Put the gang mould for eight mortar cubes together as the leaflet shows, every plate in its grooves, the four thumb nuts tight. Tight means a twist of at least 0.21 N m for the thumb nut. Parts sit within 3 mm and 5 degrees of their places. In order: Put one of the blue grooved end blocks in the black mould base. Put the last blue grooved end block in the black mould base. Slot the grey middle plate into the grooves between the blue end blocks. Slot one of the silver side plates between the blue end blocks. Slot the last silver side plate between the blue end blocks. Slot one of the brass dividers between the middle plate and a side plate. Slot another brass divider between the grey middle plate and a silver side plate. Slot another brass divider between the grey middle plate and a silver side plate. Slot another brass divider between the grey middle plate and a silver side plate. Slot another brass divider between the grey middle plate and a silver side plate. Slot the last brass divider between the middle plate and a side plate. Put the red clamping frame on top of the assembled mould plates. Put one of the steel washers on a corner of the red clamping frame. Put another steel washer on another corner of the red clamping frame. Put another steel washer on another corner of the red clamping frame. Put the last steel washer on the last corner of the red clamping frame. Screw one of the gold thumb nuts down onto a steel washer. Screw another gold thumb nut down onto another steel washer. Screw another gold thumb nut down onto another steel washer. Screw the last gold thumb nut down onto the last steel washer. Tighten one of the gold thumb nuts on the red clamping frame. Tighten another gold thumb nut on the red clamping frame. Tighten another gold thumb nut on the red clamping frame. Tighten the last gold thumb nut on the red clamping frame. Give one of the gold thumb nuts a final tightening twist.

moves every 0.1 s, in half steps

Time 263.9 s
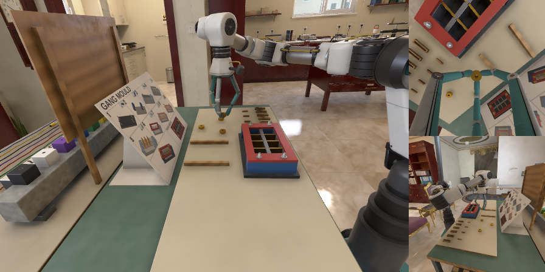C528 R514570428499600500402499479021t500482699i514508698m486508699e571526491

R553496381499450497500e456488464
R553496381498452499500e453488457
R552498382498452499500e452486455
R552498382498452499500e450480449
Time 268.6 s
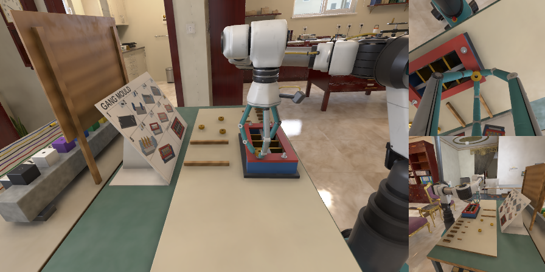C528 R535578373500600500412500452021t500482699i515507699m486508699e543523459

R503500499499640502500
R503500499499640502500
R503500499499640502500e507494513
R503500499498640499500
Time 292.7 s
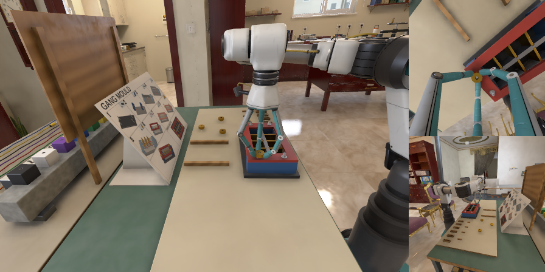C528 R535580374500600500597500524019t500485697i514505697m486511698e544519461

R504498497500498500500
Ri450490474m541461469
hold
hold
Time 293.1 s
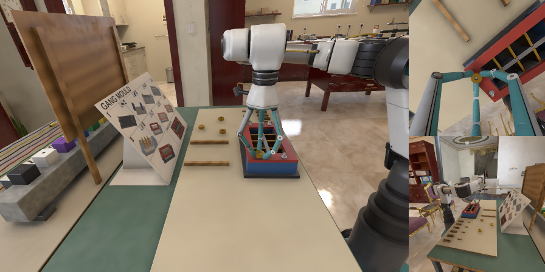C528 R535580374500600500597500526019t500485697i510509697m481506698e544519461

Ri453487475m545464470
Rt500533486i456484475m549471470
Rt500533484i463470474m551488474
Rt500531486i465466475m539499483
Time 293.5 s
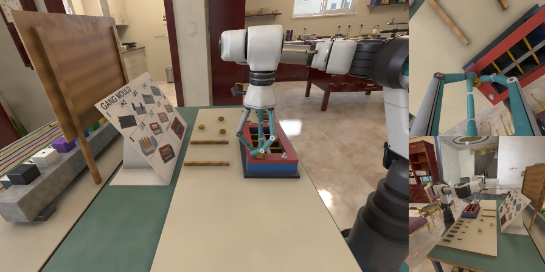C528 R534580376499600500597500526013t500493694i501513695m494483690e544519462

hold
Rt500528488i466474478m534493484
R516496479t500513495i485486492m515497494
R519500478t500500499i500500499m500500499
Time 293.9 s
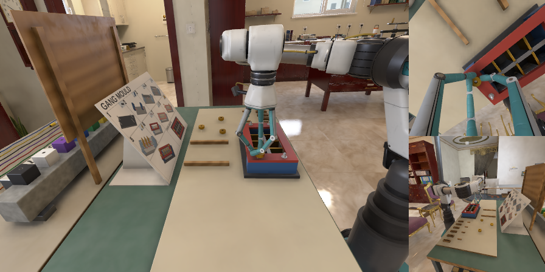C528 R534580376499600500597501525014t500492695i502513696m493482691e544519461

R521502479t500500499i500500499m499501499
Rt500500499i499501499m500503499
Rt500502499i497501499m500504500
Rt500503498i498501498m499504500
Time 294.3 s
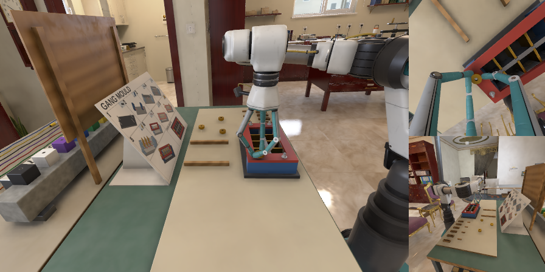C528 R535580374499600500597501525024t500484696i508515697m489482690e544519460

Rt500495501i507501501m489512505
Rt500492502i511500502m490520507
Rt500491503i513499503m490523508
Rt500493502i508497501m497517504
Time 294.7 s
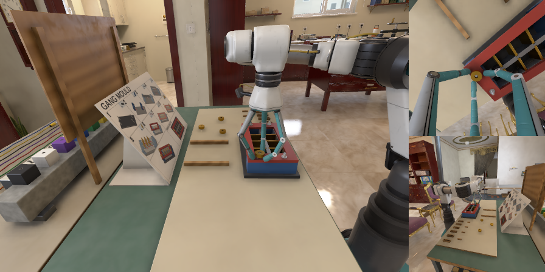C528 R536580373500600500597500526036t500474699i520515699m478505698e544520460

Rt500499501i505497501m499509502
Rt500502501i501498501m500504501
R499488502t500505499i493496499m507499499
R495466502500496500500t500509498i489494497m511496497
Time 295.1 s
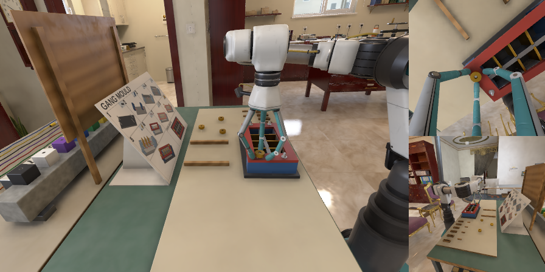C528 R536580374500600500596500526031t500477699i518510699m482510698e544520461

R488446514500488500500t500498500i502502500m497502500
R487442536500478500500
R483452566502464501500m492504502
R480468597502448501500m498501501
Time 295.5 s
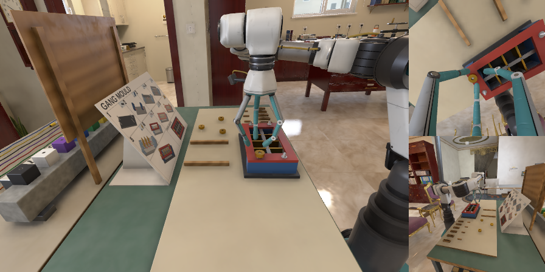C528 R533571381500600500592500540040t500474699i522513699m477513699e547517465

R476478620502436501500
R474488632500430500500
R473492638500428500500e588514600
R472496640502426501500e591512592
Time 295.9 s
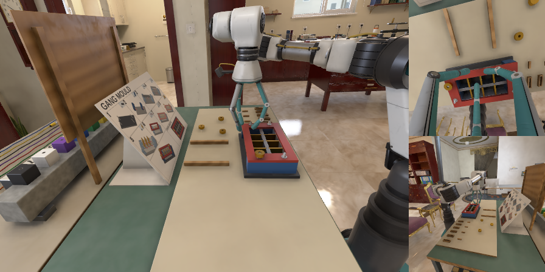C528 R529569403500600499569501573040t500474699i522513699m477513700e559519481

R472498640502426501500e593510584
R473498638502426501500
R471498637503426499500
R473498638502426501500
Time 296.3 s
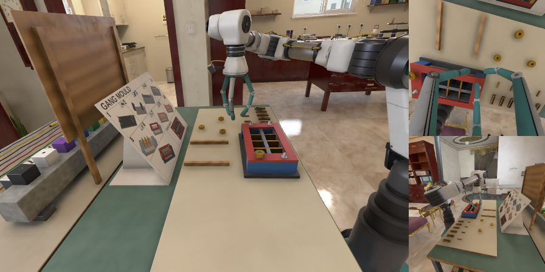C528 R524570427500600499532501595040t500474699i522513699m477513700e574521494

R470498639502426501500
R472496640502426501500
R473500638502426501500
R473508638502426501500
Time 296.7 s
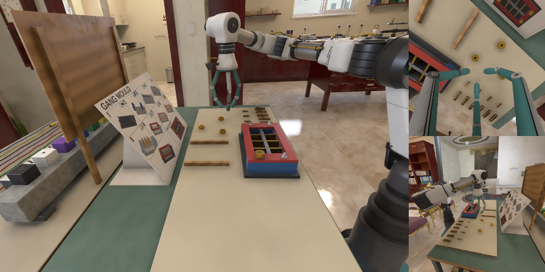C528 R519570451500600499490501599040t500474699i522513699m477513700e586522501

R473522634502426501500
R475542626502426501500
R480560606502430501500
R485574576502438501500
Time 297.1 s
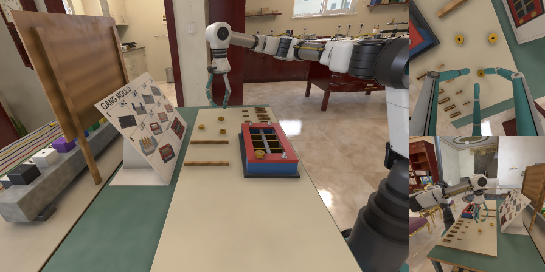C528 R515576470500600499455501589040t500474699i522513699m477513700e595524505

R491574548502450501500
R497564521502464501500
R500544509502478501500
R502524501
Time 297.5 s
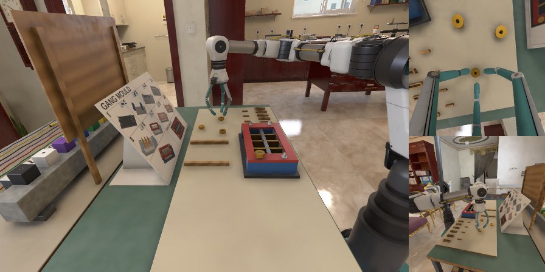C528 R514588476501600500434501575040t500474699i522513699m477513700e597526505

hold
hold
hold
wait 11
R508506498
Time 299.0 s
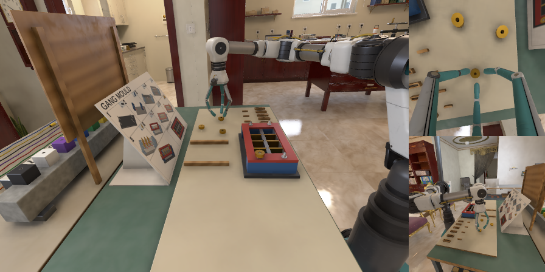C528 R514589476500600500433500575040t500474699i522513699m477513700e597526506

R511518497499500502500
R513526498
R508526498
R504516497
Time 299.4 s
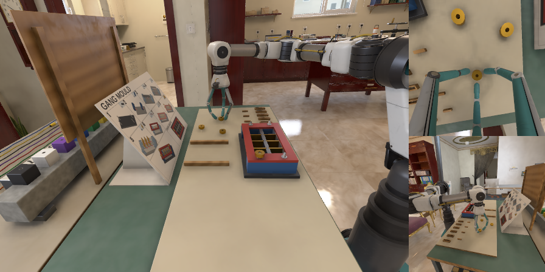C528 R515593476500600500433500574040t500474699i522513699m477513700e599526506

hold
hold
hold
R503500499502502501500t500502500i498499500m503499500
R503502499t500508500i493496500m507496500
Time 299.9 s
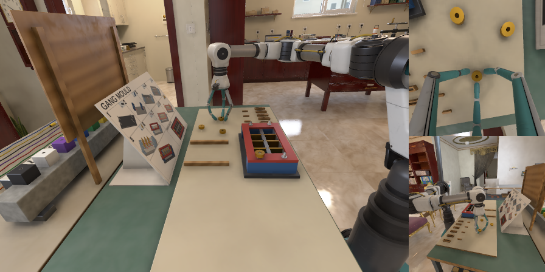C528 R515594476500600500434500575037t500475699i521513699m479512700e599526506

Rt500512500i490494500m510494500
Rt500512500i490494500m510494500
Rt500501500i499499500m501499500
Rt500507496i490494495m510494495
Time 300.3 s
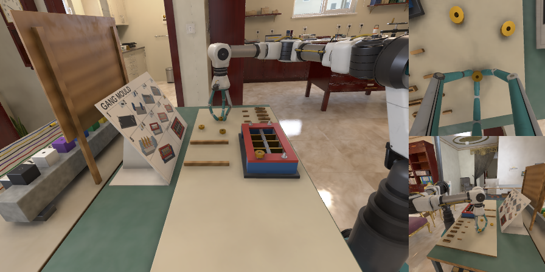C528 R515595476499600500434499575024t500482700i516510700m484509700e599526506

Rt500515493i480488490m520489490
Rt500520492i475485488m525486488
hold
Rt500518494m524488490
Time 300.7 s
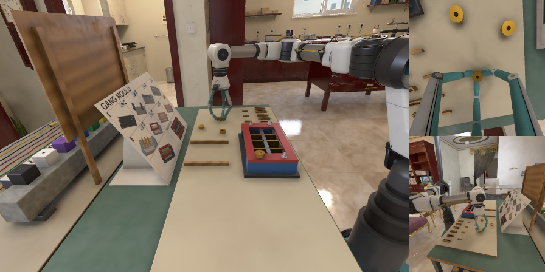C528 R515595476500600500434500575021t500484698i515510699m486507699e600526506

R501488498500498500500i475484489
R502476497500496500500
R504452493500486500500
R505428487500474500500
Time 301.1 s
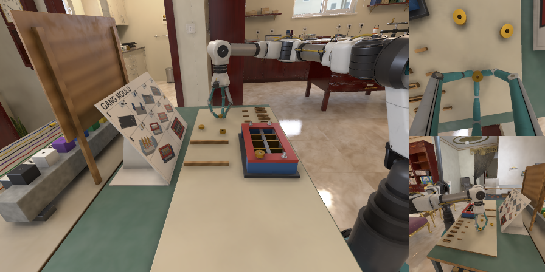C528 R515590476500600500431500572021t500484698i515510699m486508699e599526506

R512410470500458500500
R521402445500446500500e482484495
R533410417501438498500e479484493
R541428394501436498500m525489490e474486490
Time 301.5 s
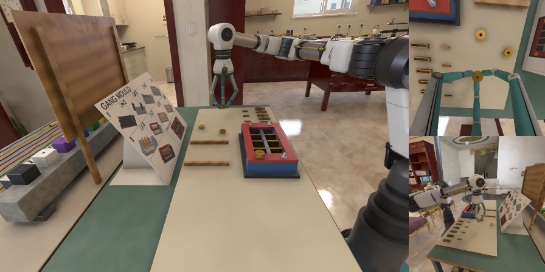C528 R518575467499600500412500547021t500484698i515510699m486508699e597524505

R546454381501436498500e471490491
R549474376501436498500
R551488373501434498500
R552492371500434500500
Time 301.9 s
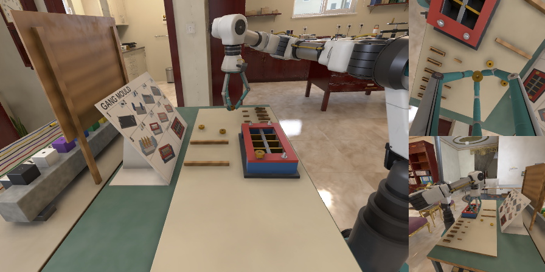C528 R526571446500600501401499511021t500484698i515509699m486508699e591522503

R552496371498434499500
R552496371498434499500
R550498370499436497500
R550498370499436497500
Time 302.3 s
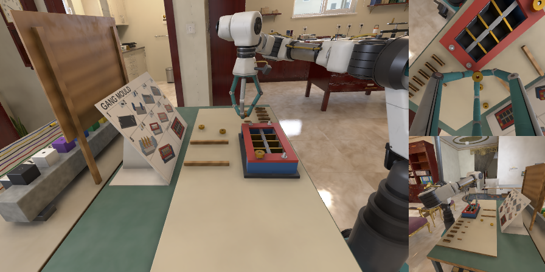C528 R534571424500600501404500473021t500484698i515509699m486508699e580522498

R552498371498436499500e422494443
R552498371498434499500e421492437
R552498371498434499500e418490429
R552498371498434499500t500517495i475483489m525490490
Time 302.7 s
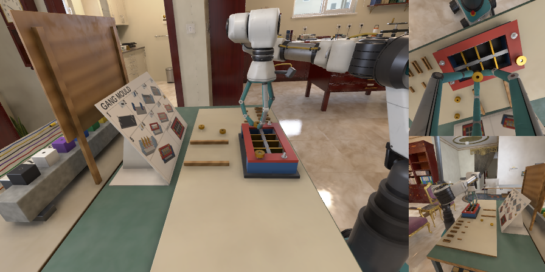C528 R542571402500600501421500439021t500484698i515509699m486508699e565520487

R549498372498436499500
R550500374500438500500
R547502384500442500500
R541506399500448500500
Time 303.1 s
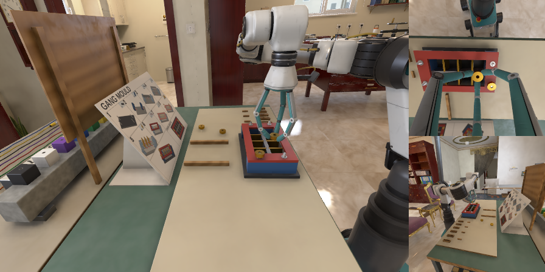C528 R548571384500600501444501417021t500484698i516509699m487509699e549519469

R533508420498460499500i474485488
R524512440498472499500e474504453
R517512461498482499500
hold
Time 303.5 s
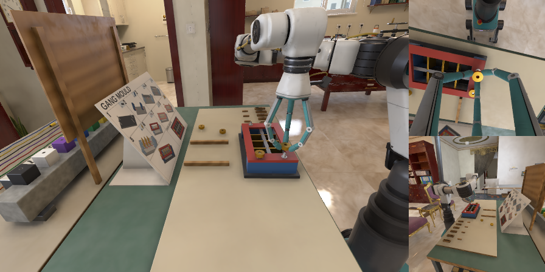C528 R553574372500600501462501407021t500484698i516509699m487509699e543520458

hold
hold
hold
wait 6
Rt501516495i473485488m524488490
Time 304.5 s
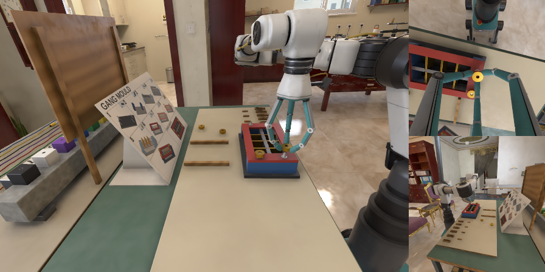C528 R553574372500600500463500407021t500484698i516509699m487509699e542520457

hold
hold
R502500497
R501504498
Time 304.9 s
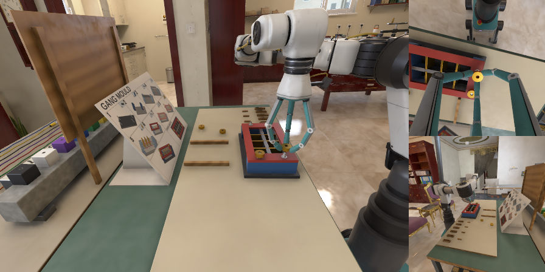C528 R553574372500600500463500407021t500484698i515509699m486508699e542520457

R500508500
R502510501
R502510501
R503508499
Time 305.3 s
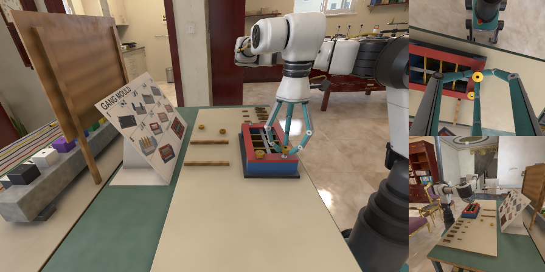C528 R553576372500600500463500407021t500484698i515509699m486508699e542521458

R501508498t501516495i472485487m524489490
R502508497
R502510497
R504508497
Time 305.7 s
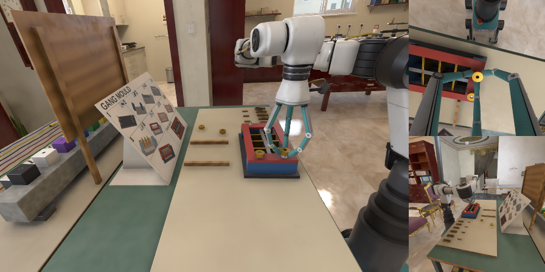C528 R553578372500600500463500407021t500484698i515510699m486508699e542522458

R503506499t501516495i474485488
R503504499
hold
hold
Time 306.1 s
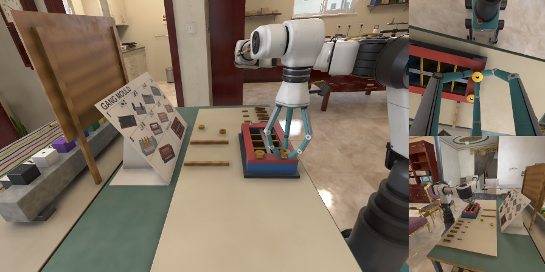C528 R553579372500600500463500407021t500484698i515509699m486508699e543523458

R503500499502544501500
R504500497502590501500
R504500497499624502500e505488507
R504500497499636502500
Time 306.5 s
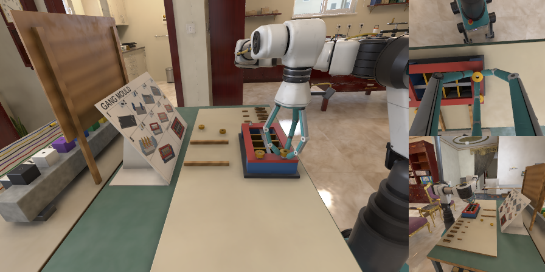C528 R553579372500600500430500428021t500484699i515509699m486508699e542522458

R504500497499638502500
R505500496500638500500
R505500496500638500500e504486505
R505500496500638500500
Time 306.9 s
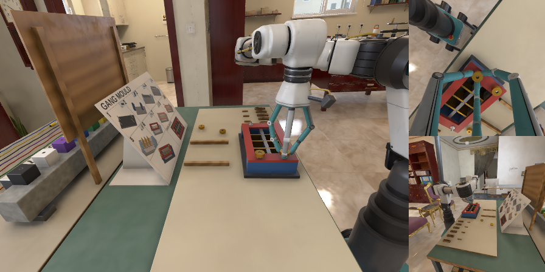C528 R553579372500600500401500490021t500484698i515509699m486508699e543520458

R505500496500638500500
R503500495499638502500
R503500495499638502500e505486507
R503500495499640502500
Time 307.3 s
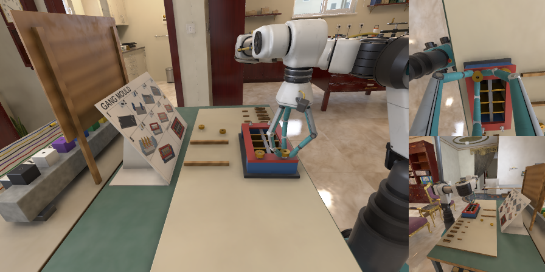C528 R553579372500600500431499572021t500484698i515510699m486509699e543517458

R501500494500640500500
R500500496498638499500e507486508
R500500496498638499500
R500500496499638502500
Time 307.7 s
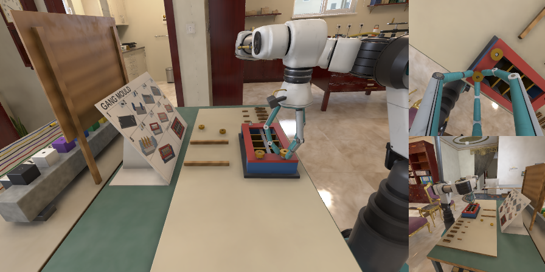C528 R553579371500600500504500600021t500484698i515510699m487509699e543514459

R500500496500638500500
R500500496500638500500e507482508
R499500497500638500500
R499500497499638502500t501515495i472485488m523489491
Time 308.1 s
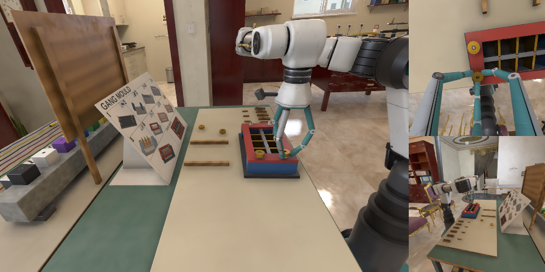C528 R553579371500600500575500567021t500484698i516509699m487509699e544511459

R499500497499638502500
R498500499500640500500
R500500500500640500500e509484509
R500500500500638500500
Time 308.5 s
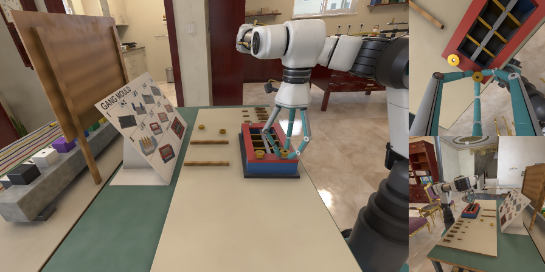C528 R553579372500600500600500492021t500484698i516509699m487509699e545508459

R500500500499638502500t501515495
R502500501499638502500t501515495e510482510
R502500501500638500500t501515495i472486487m522489491
R503500499500632500500t501515495
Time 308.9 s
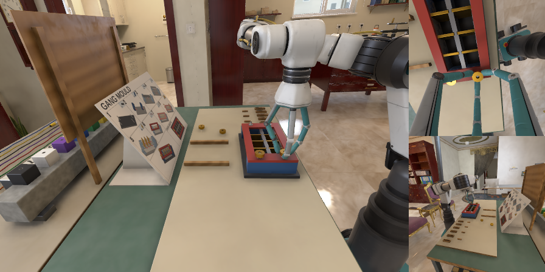C528 R552579372500600500564500423021t500484698i516509699m487509699e546505460

R503500499500594500500t501515495
R501500498500552500500t501515495
Rt501515495
Rt501515495
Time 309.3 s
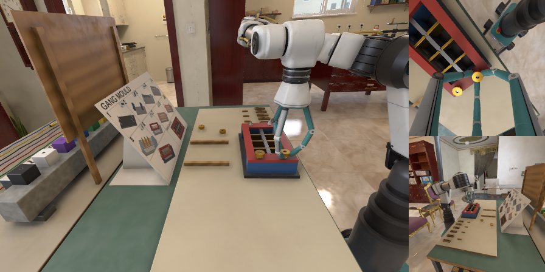C528 R553579372500600500527500404021t500484698i515509698m487508699e546503460

Rt501515495
Rt501515495
R502498497t501508498i486493495m511495496
R505496496t500501500i500500501m500500501
R505494496500474500500t500499500i501500500m499500500
R505494496500432500500t500499500i501501500m499501500e502504505
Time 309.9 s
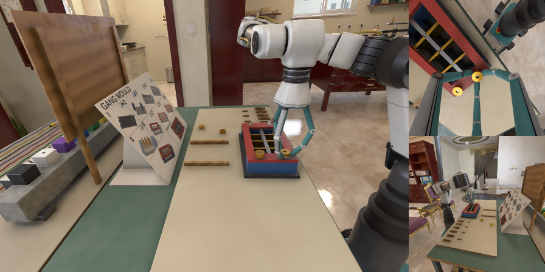C528 R553579372500600500529500404024t500482699i517510699m485509699e546503460

R505496496500394500500t500499499i501501499m499502499
R504496497500374500500t500498500i502501500m499502500
R504498497500366500500t500495500i503502500m495503500
R503498499500366500500t500494501i503501501
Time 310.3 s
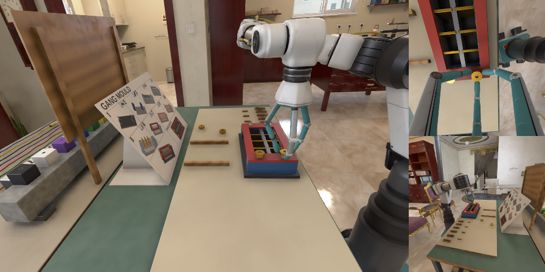C528 R553578372500600500581500442030t500479699i519511699m482511699e545506459

R503498499500364500500t500496501e499522506
R503498499502364501500t500499500
R502498497499364502500i501500500
R502498497500364500500
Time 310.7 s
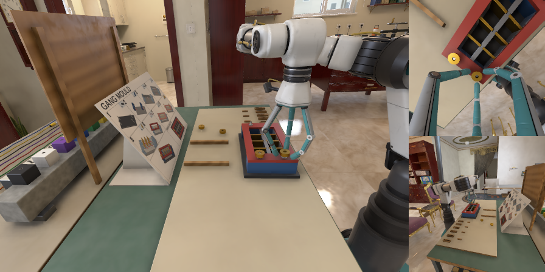C528 R553578372500600500599500517037t500475699i521512699m479513699e545509459

R501498498500364500500e501516507
R503498499502364501500
R503498499500364500500
R504498497500364500500
